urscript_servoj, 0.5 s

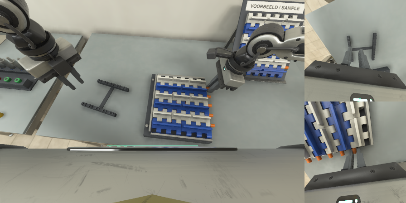R joints 96 65 -115 121 -93 64 151, 362 -233 43, 2 17 -99, 99 -12 0, 11. L joints 84 69 -84 130 -91 92 -67, 330 251 122, 0 0 -100, 78 -62 0, 21. Torso joints 438. Base. Head 0 63. Camera 103 0 431, 46 0 -89, 0 -100 0
servoj([1.6788, 1.1425, -2.0019, 2.1156, -1.6207, 1.1106, 2.6413]) # right
rq_move(230) # right
servoj([1.4722, 1.2036, -1.4675, 2.2755, -1.5899, 1.6069, -1.1700]) # left
rq_move(207) # left
set_torso([0.438])
set_base([0.000, 0.000, 0.0000])
set_head([-0.0002, 1.0983])

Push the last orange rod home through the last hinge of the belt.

servoj([1.6792, 1.1422, -2.0004, 2.1185, -1.6208, 1.1118, 2.6440]) # right
rq_move(207) # right
set_base([0.000, 0.000, 0.0002])
set_head([0.0010, 1.0961])
